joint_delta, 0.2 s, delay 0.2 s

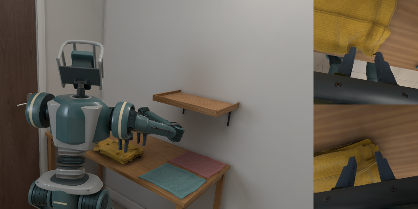R joints 60 51 -62 108 -106 98 81, 436 -239 94, 0 1 -100, -50 -87 0, 37. L joints 72 -13 -86 90 72 -98 70, 300 -154 94, 1 0 -100, -51 -86 -1, 37. Torso joints 366. Base. Camera -1123 -504 754, 96 11 -24, 14 -99 8

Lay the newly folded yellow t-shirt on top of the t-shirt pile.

R550402494440501544532500 L520585535560524477469500 B500500500
